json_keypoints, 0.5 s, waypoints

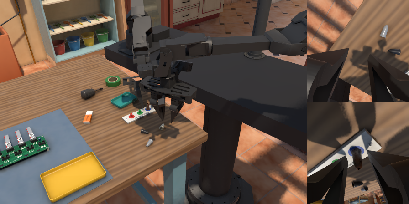R 371 -95 26, 26 37 -89, -80 60 1, 27. L 451 73 104, -1 2 -100, 23 -97 -2, 27. Camera 898 479 575, -57 -59 -57, -70 71 -4
{"right": {"points": [339.4, -140.1, 132.4, 389.8, -109.5, 25.2, 352.4, -81.4, 25.9]}, "left": {"points": [451.9, 70.8, 223.8, 455.8, 50.0, 103.4, 445.3, 95.6, 104.3]}}

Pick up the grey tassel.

{"right": {"points": [336.7, -143.8, 141.9, 387.7, -112.7, 35.3, 350.0, -84.4, 35.8]}, "left": {"points": [451.1, 68.7, 219.3, 458.2, 48.6, 98.9, 447.1, 94.1, 99.8]}}
